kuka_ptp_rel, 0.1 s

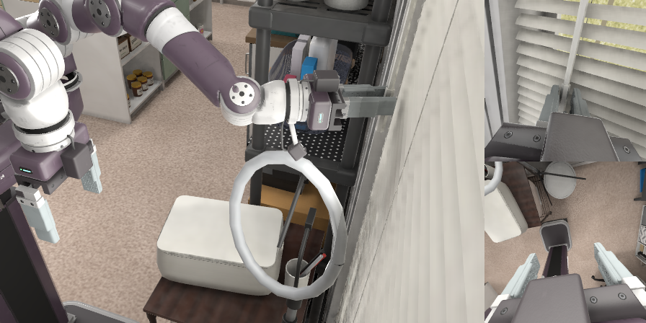R joints 0 6 10 110 0 54 0, 395 -190 1290, 0 0 -100, 0 -100 0, 94. L joints -18 58 0 59 59 -46 -50, 791 96 1388, 94 35 1, 35 -94 0, 23. Torso joints 919. Camera 764 -536 1738, -24 74 -63, 95 32 2

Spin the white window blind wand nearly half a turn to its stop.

R: PTP_REL {A1 0.02, A2 0.09, A3 0.00, A4 -0.08, A5 0.01, A6 0.02, A7 -0.02}
L: PTP_REL {A1 1.65, A2 -2.31, A3 1.78, A4 2.15, A5 -8.67, A6 2.47, A7 7.32}
